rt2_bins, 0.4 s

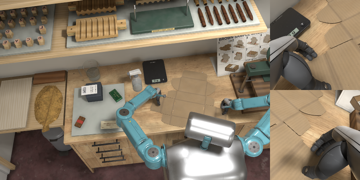R 428 -277 22, -16 23 -96, 96 -18 -20, 40, tips 15 19 124, 21 74 125, 4 75 125. L 569 140 25, -23 -17 -96, -96 18 20, 71, tips 15 -5 124, 21 -89 126, 5 -91 125. Base. Camera -374 266 1676, 54 2 -84, -9 -99 -8

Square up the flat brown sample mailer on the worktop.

0 122 131 127 130 128 137 147 128 128 128 128 128 128 128 128 128 93 140 128 128 128 136 70 128 128 128 128 128 128 128 129 128 128 128 128
